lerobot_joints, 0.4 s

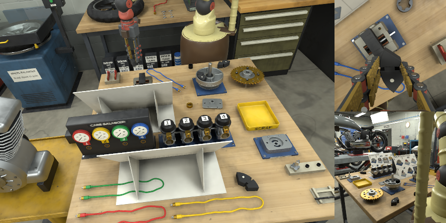R joints 21 23 20 71 0 65 -16, 662 -242 215, 1 0 -100, -10 -100 0, 40. Torso joints 255. Base. Camera 1583 341 810, -66 -30 -69, -35 93 -8
{"j1.pos": 21.1, "j2.pos": 23.1, "j3.pos": 20.2, "j4.pos": 70.7, "j5.pos": 0.3, "j6.pos": 65.1, "j7.pos": -15.7, "grip.pos": 30, "t1.pos": 255.0, "forward.pos": 0.0, "left.pos": 0.0, "turn_left.pos": 0.0}

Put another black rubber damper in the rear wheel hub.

{"j1.pos": 14.4, "j2.pos": 12.8, "j3.pos": 24.0, "j4.pos": 82.1, "j5.pos": 0.6, "j6.pos": 60.9, "j7.pos": -38.0, "grip.pos": 23, "t1.pos": 255.0, "forward.pos": 0.0, "left.pos": 0.0, "turn_left.pos": 0.0}
